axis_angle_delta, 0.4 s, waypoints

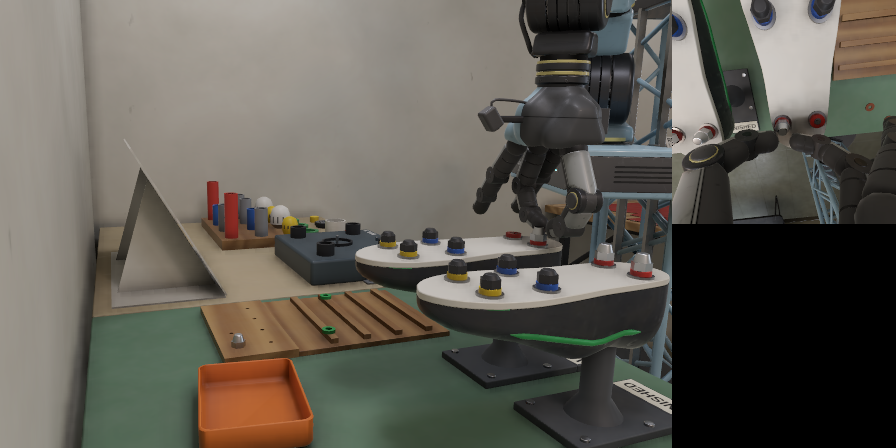R 282 456 182, 0 -2 -100, 23 -97 2, 12, tips 0 -19 158, 30 124 157, 0 17 160, -30 124 157. Camera 526 1162 316, 2 -98 -18, -100 -3 1

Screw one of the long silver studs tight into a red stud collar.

position: 1.4 0.3 0.0; rotation: -0.08 -0.04 1.00 31.6; gripper: 1.2; thumb: 0.0 -0.1 0.0; index: 0.0 0.0 0.0; middle: 0.0 -0.2 0.0; ring: 0.0 0.0 0.1
